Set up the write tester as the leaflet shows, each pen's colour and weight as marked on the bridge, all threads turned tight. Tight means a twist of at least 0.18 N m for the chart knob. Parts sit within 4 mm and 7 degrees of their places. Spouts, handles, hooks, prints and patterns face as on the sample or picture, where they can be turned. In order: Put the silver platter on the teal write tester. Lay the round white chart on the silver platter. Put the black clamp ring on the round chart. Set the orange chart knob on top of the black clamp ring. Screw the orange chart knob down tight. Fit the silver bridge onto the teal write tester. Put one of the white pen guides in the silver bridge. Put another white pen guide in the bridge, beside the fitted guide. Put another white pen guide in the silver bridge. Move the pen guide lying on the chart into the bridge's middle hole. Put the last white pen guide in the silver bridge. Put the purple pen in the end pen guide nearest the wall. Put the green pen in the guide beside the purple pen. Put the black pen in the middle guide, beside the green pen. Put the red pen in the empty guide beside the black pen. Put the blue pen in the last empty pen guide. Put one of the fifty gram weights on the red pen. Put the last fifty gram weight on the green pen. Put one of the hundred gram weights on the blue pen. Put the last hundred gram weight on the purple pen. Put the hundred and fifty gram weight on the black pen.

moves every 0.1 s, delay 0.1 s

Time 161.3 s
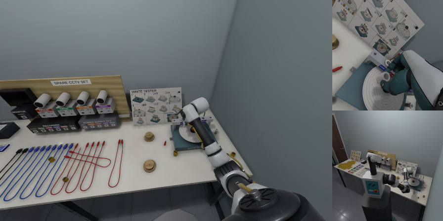C538 R535632397499600499485501599011t515529624i516564625m507545563r490543556l478542551e560617304

R521483543501518499500
R514497530501514499500
R508508517501510499500t502511497
R502510505
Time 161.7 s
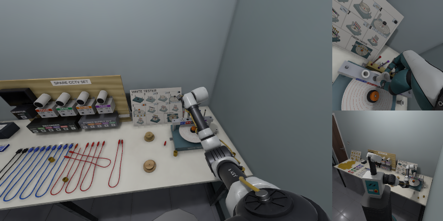C538 R542629410500600500505500600011t515529624i516564625m507545563r490543556l478542551e553611312

hold
hold
hold
hold
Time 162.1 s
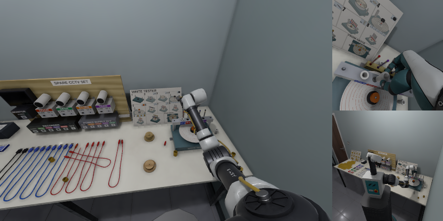C538 R542631411500600500506500600011t516529624i516564625m507545563r490543556l478542551e552611312

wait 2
R500498498
R500499498
R498504498501500499500
R496510498
R496513498501500499500
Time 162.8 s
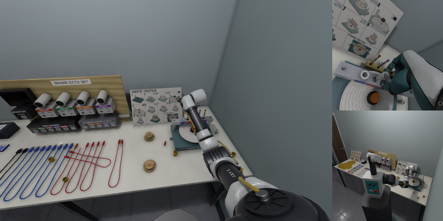C538 R541633410501600501506499600011t516529624i516564625m507545563r490543556l478542551e551612311

R498511498
R499514498
R500518498
R499518499
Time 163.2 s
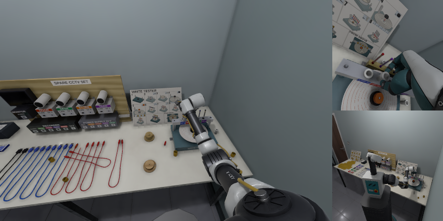C538 R541639410502600501506499600011t516529624i516564625m507545563r490543556l478542551e551614309

R499513499
R499506498
R500502498
hold
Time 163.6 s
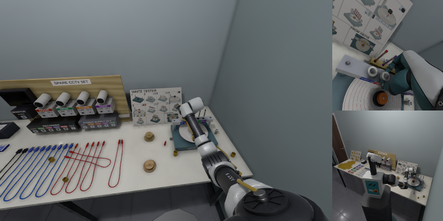C538 R541643410502600501506499600011t516529624i516564625m507545563r490543556l478542551e551615308

hold
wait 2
R500498498
hold
hold
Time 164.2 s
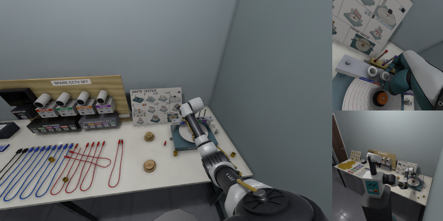C538 R541643410502600501506499600011t516529624i516564625m507545563r490543556l478542551e551615308

R500498498t500506499i501494499
Rt500501500i500499500
Rt500498500i500502500
Rt500496500i500503500
Rt500495500i500504500
